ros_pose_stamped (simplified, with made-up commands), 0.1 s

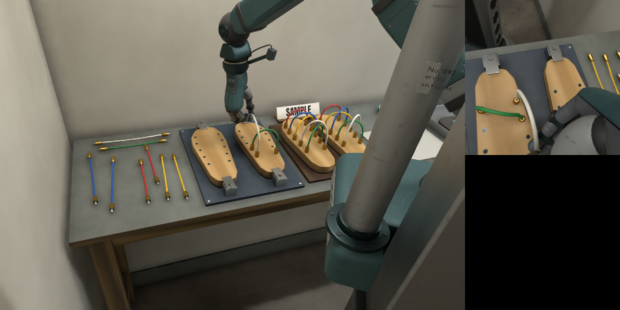R 376 427 116, 50 -32 -80, -78 24 -58, 0, tips 16 38 124, 21 53 124, 4 51 122. Base. Camera -437 279 612, 77 18 -61, 27 -96 6
pose: {position: {x: 0.3757, y: 0.4275, z: 0.1156}, orientation: {x: -0.543, y: 0.780, z: -0.290, w: 0.117}}
gripper: {position: 0.0000}
thumb: {thumb_x: 0.0157, thumb_y: 0.0384, thumb_z: 0.1243}
index: {index_x: 0.0207, index_y: 0.0530, index_z: 0.1239}
middle: {middle_x: 0.0041, middle_y: 0.0510, middle_z: 0.1221}
base: {forward: 0.0000, left: 0.0000, turn_left: 0.000}

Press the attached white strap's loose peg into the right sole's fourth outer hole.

pose: {position: {x: 0.3749, y: 0.4207, z: 0.1266}, orientation: {x: -0.475, y: 0.820, z: -0.282, w: 0.147}}
thumb: {thumb_x: 0.0165, thumb_y: 0.0413, thumb_z: 0.1235}
index: {index_x: 0.0204, index_y: 0.0497, index_z: 0.1225}
middle: {middle_x: 0.0042, middle_y: 0.0510, middle_z: 0.1224}
base: {forward: 0.0001, left: 0.0000, turn_left: 0.000}
